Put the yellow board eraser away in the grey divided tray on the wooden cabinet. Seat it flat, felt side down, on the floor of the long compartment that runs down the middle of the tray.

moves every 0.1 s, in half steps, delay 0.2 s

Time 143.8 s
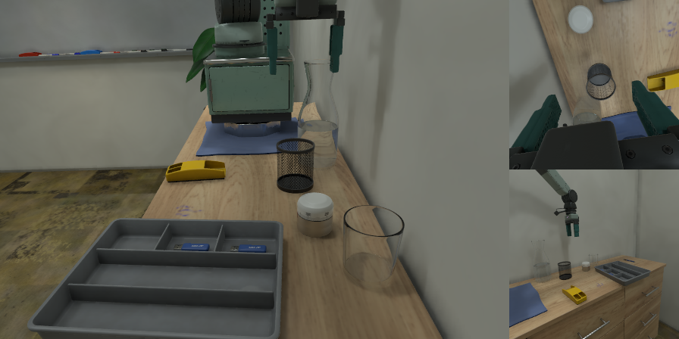C524 R517526402500600500400500503094e501426470

hold
R492502504500506500500
R481508513498518498500
R463516524496528496500
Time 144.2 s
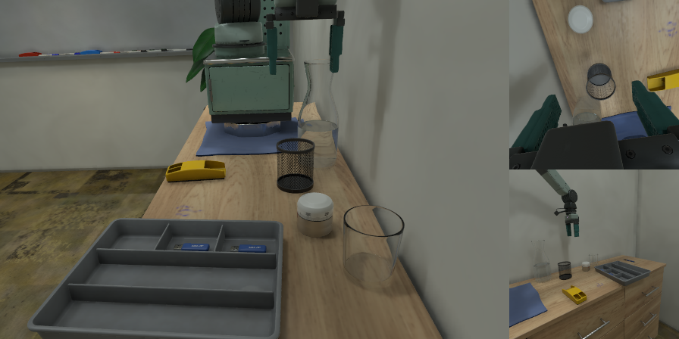C524 R517526402500600500400500503094e501426470

R444524537496536496500
R432530543496538496500
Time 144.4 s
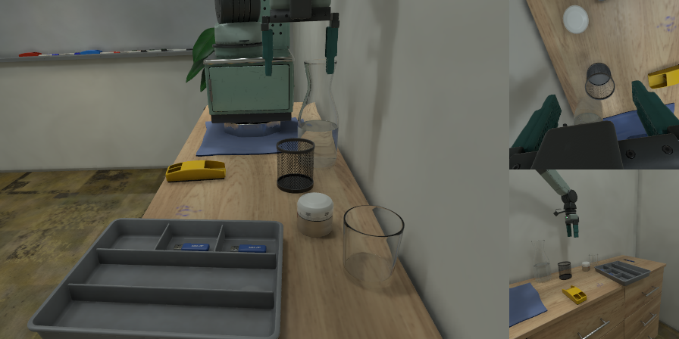C524 R515527404501600499401501511094e500425471

R426534547496540496500
R424536548496540494500
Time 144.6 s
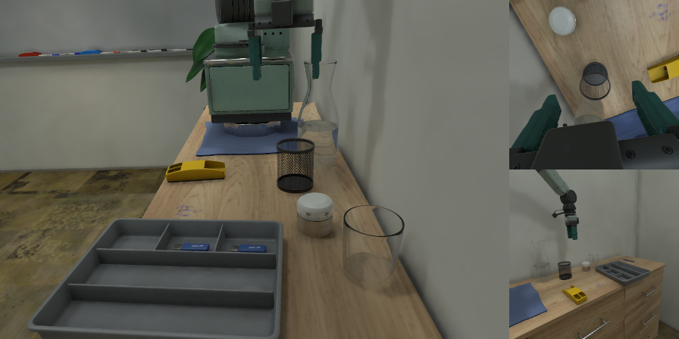C524 R509530408502600497403503524094e498423474

R426540547496538494500
R426542547496538496500
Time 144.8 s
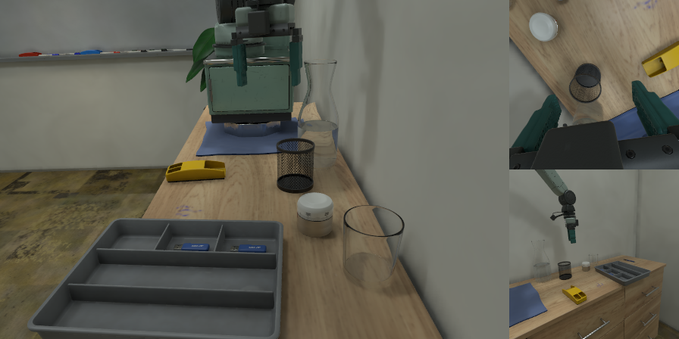C524 R501534413503600495408505538094e496421476

R430544545498538496500
R428548545498540496500
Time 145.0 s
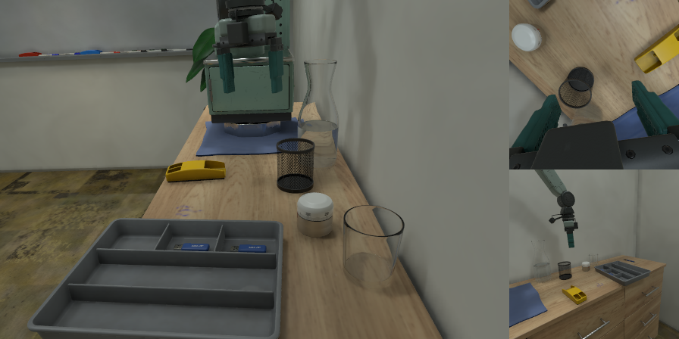C524 R493538418504600493414507550094e492419477

R432552543496540496500
R434556541496540496500
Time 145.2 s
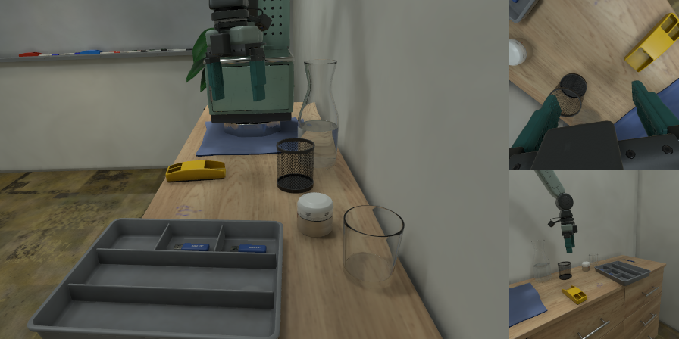C524 R486542423505600491422509562094e489419477

R434558541496540496500
R438562539496538496500
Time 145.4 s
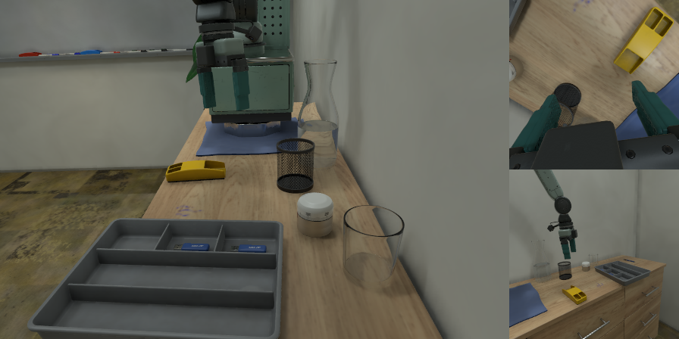C524 R479548428505599489432511572094e485420476

R442568537496538496500
R449570530496538496500
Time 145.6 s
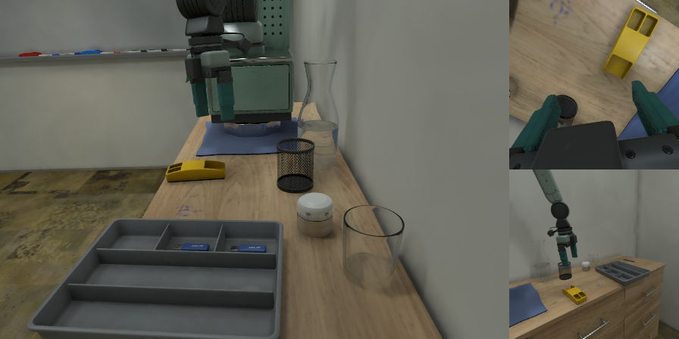C524 R472554432504599487443513581094e479422474

R459568524496540496500
R471560517496540494500
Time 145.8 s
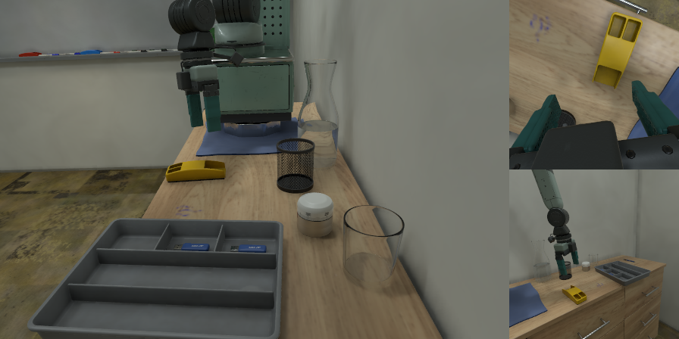C524 R467562436504599485455515588094e470425471

R481552513496540494500
R488538507496534496500
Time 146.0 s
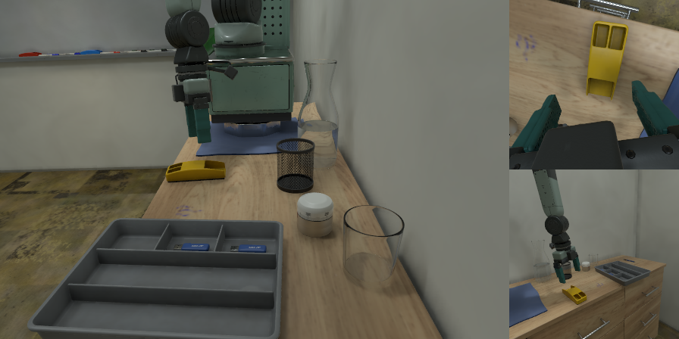C524 R463569438503598483469517593094e461430469

R492528504496530498500
R496514500498522498500
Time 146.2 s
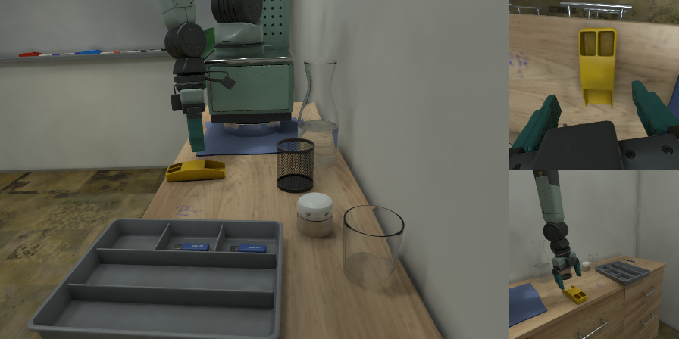C524 R461574439503598481482519597094e452435467

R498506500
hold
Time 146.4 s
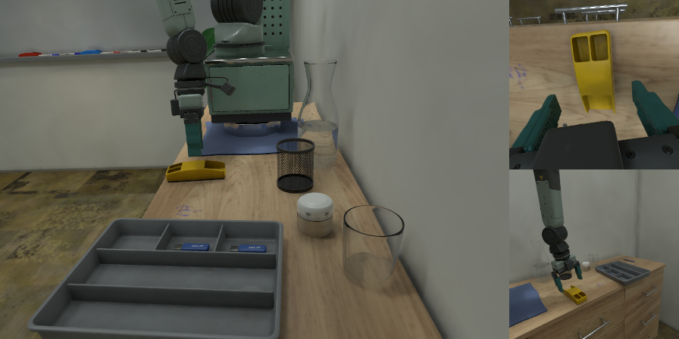C524 R460576440501598480492520598094e448439467

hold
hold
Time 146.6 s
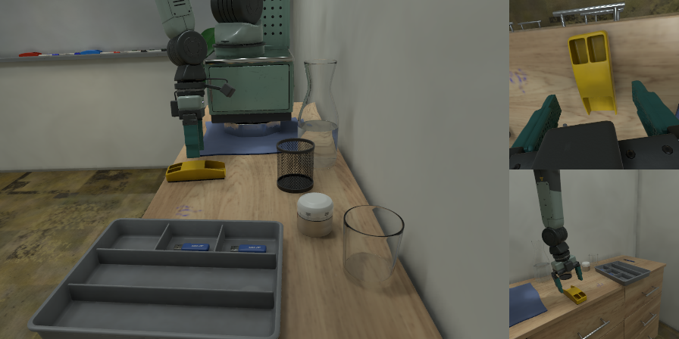C524 R460576439501598480495520598094e447440466

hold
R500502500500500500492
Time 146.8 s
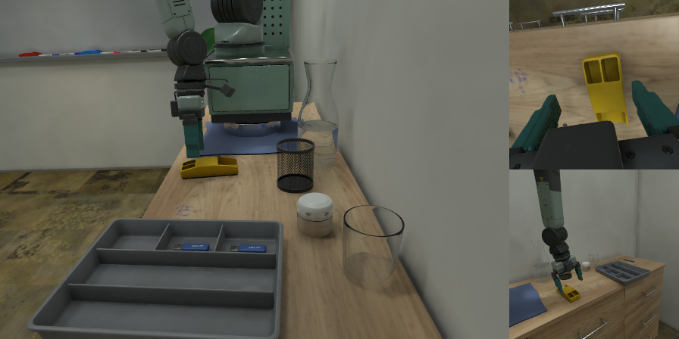C524 R460576439501598480495520598094e447440467

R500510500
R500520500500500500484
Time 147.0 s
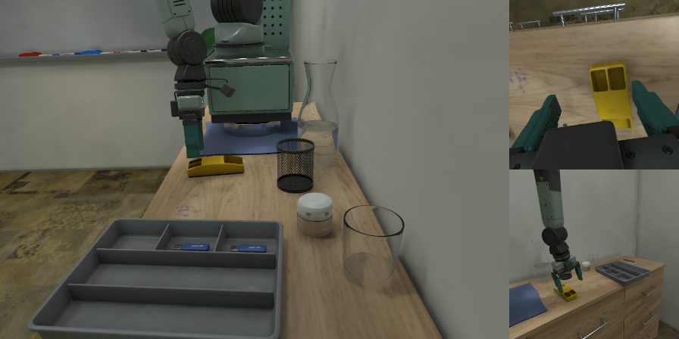C524 R460576439501598480495520598094e447440467

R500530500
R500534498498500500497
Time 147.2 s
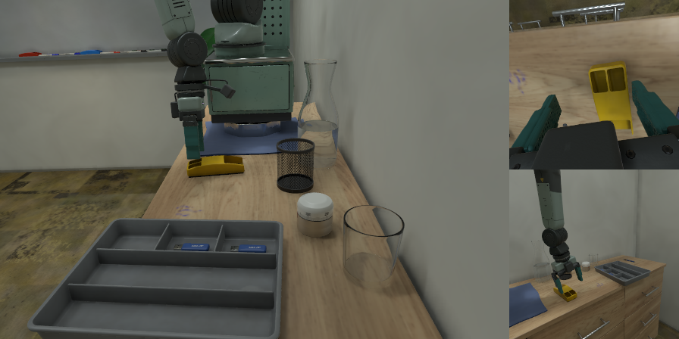C524 R460578439501598480495520598087e446440466

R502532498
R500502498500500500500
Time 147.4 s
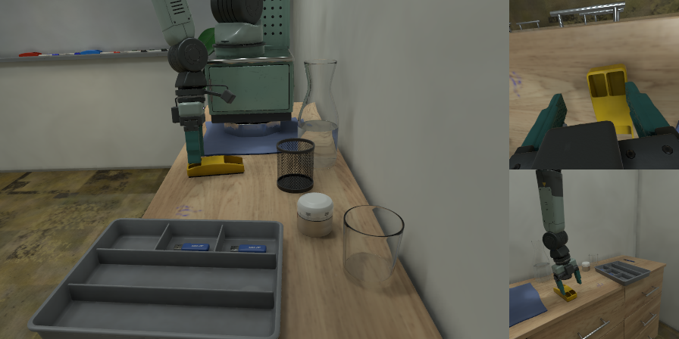C524 R460581439501598480495520598077e444443465

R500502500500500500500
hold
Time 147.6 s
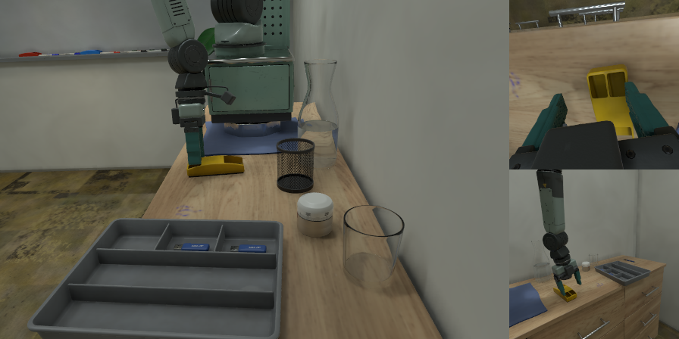C524 R460581439501598480495520598077e444444464

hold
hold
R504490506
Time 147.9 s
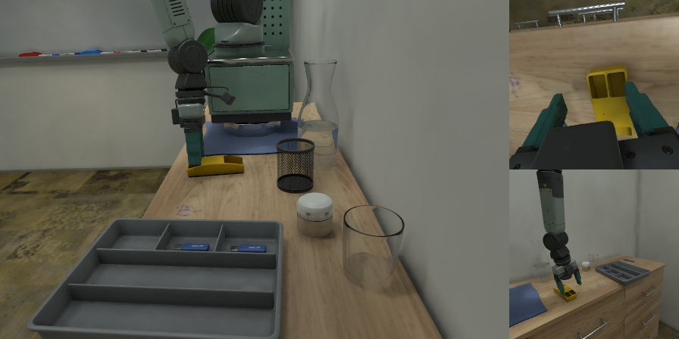C524 R460581439501598480495520598077e444444464

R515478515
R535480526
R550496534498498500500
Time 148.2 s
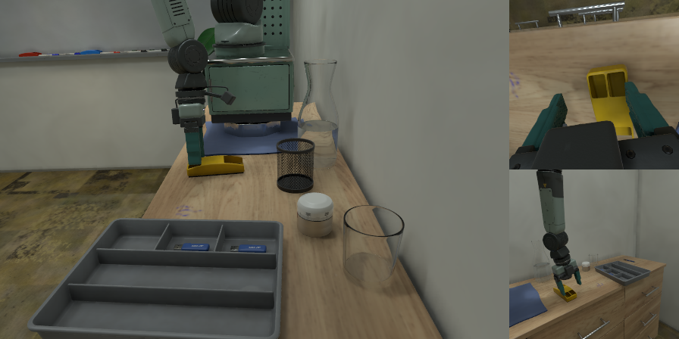C524 R460580440501598480494520598077e445444465

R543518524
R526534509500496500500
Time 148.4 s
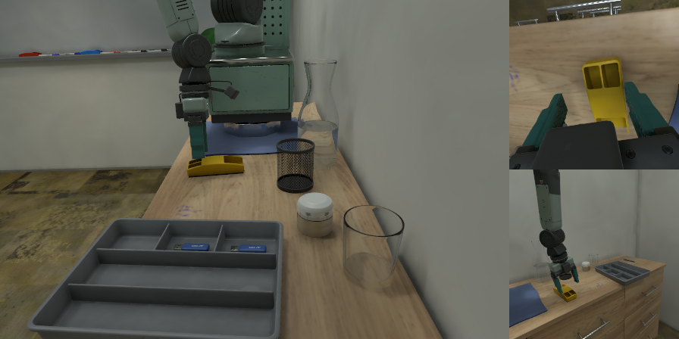C524 R464578442501598480495520598077e446441466

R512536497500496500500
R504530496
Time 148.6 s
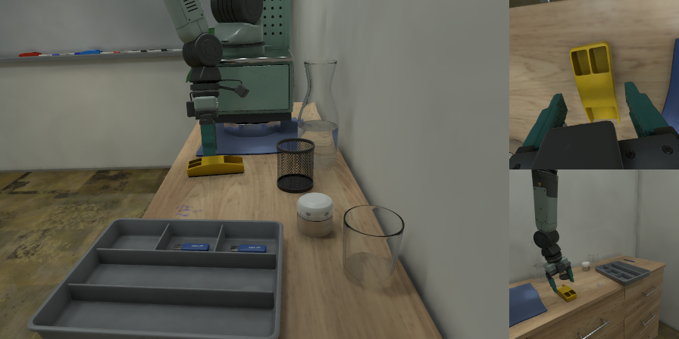C524 R469579445501598479494521598077e445444464

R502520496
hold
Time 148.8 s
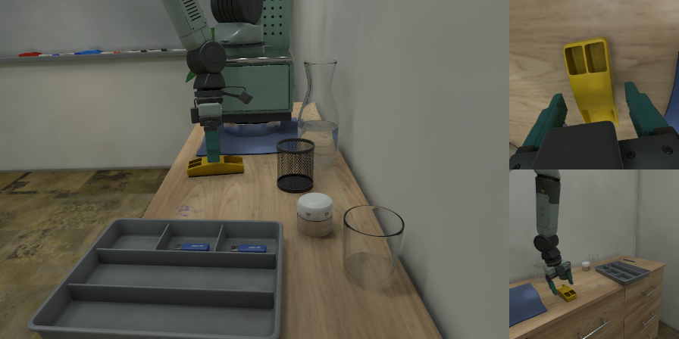C524 R470583445501598479492521598077e444448461

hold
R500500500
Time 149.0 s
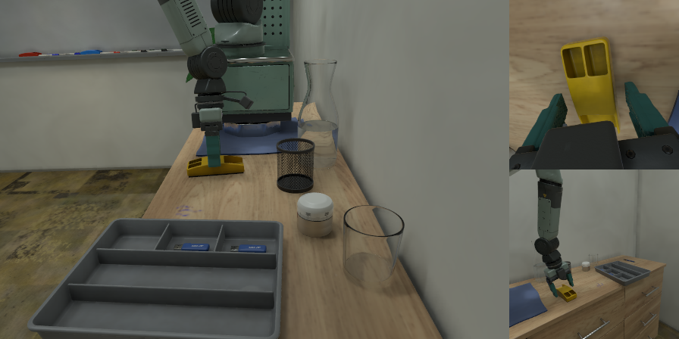C524 R470586445501598479492521597077e443451460

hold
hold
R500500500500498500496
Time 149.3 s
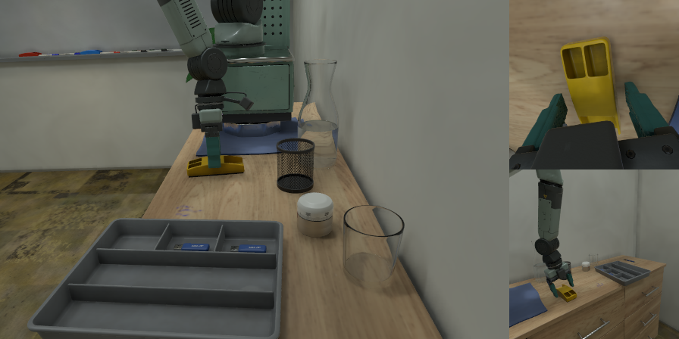C524 R470586445501598479492521597077e443451460

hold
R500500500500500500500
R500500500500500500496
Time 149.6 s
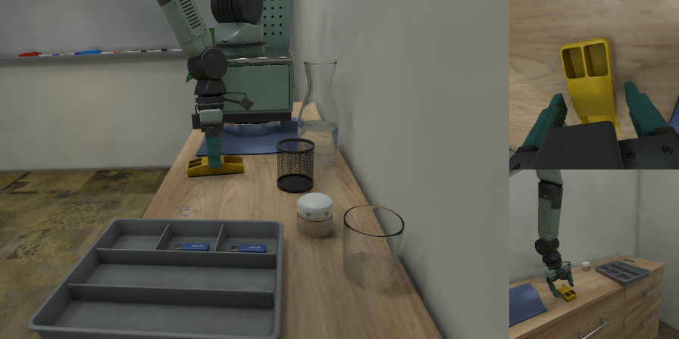C524 R470586445502598479492521597077e443451460

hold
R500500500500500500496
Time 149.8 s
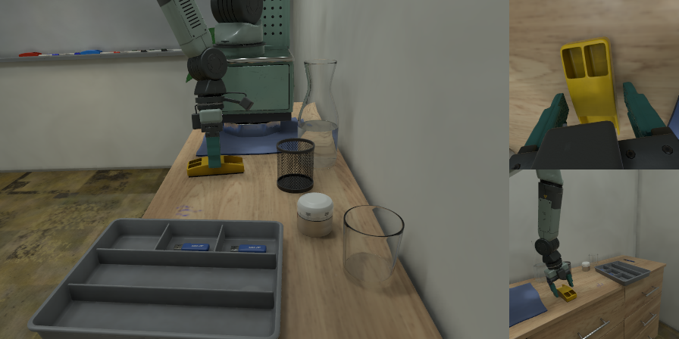C524 R470586445502598479491521597073e443451460

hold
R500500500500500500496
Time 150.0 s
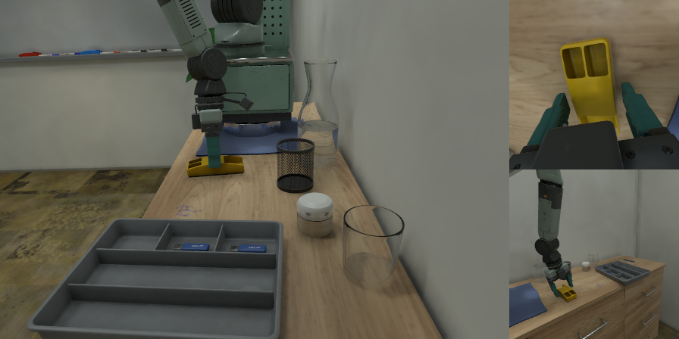C524 R470586445502598479491521597070e443451460

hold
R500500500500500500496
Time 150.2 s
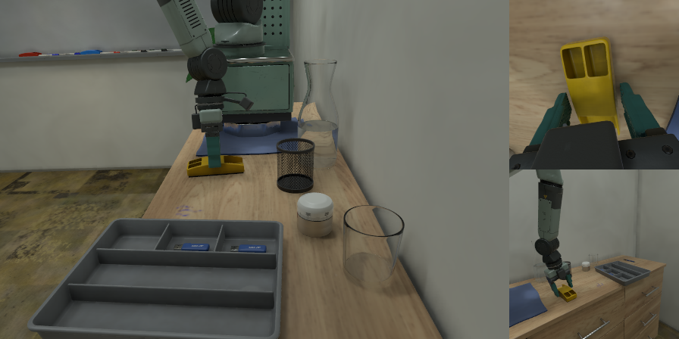C524 R470586445502598479491521597066e443451460

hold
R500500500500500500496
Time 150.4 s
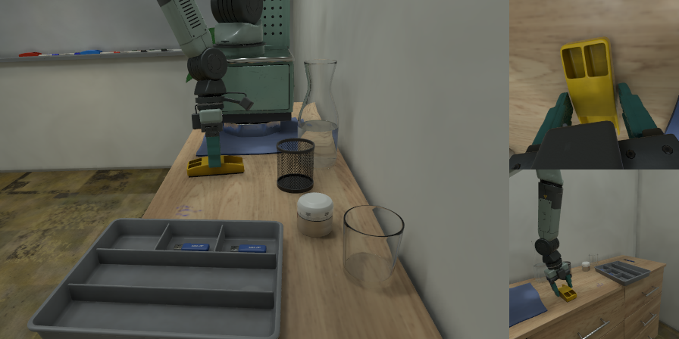C524 R470586445502598479491521597062e443451460

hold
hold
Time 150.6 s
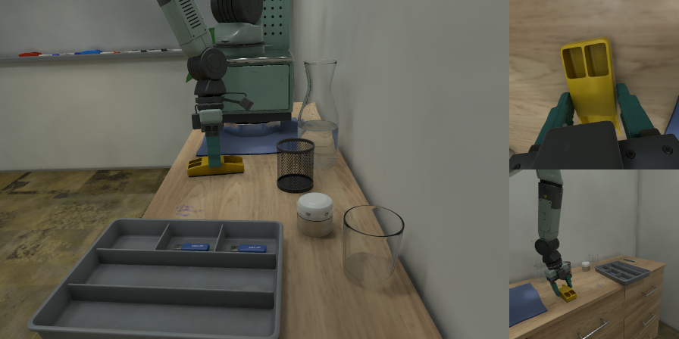C524 R470586445502598479491521597058e443451460

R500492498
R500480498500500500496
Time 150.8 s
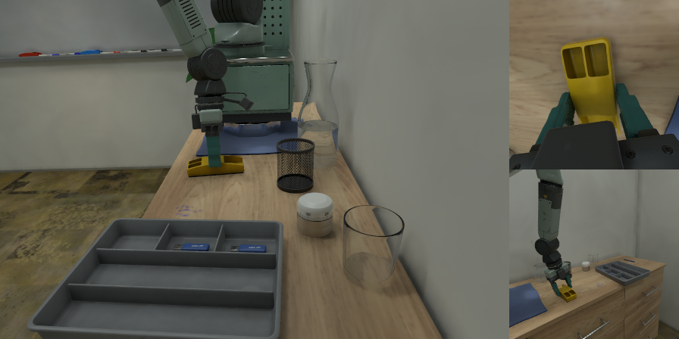C524 R470586445502598479491521597056e443451460

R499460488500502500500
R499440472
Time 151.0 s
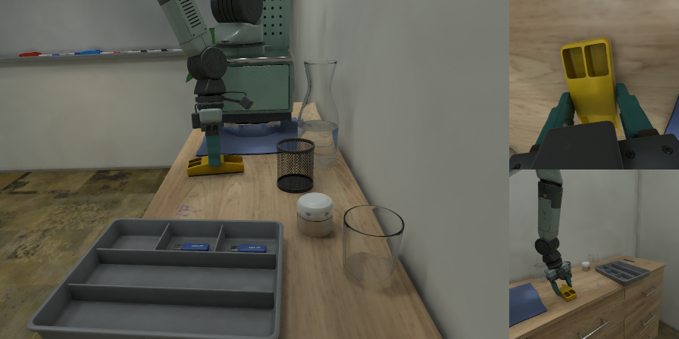C524 R470585444502598479491521597056e443451460

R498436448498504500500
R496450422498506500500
